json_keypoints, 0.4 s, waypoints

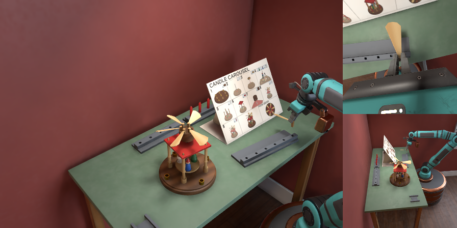R 339 -145 127, 29 -7 -95, -9 -99 4, 8. Camera -178 1022 961, 63 -55 -56, -68 -74 -4
{"arm": {"points": [303.6, -136.6, 241.0, 340.3, -131.1, 126.1, 337.6, -158.7, 127.3]}}

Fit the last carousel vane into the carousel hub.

{"arm": {"points": [334.0, -59.3, 296.4, 354.8, -62.3, 177.8, 364.9, -79.1, 181.7]}}
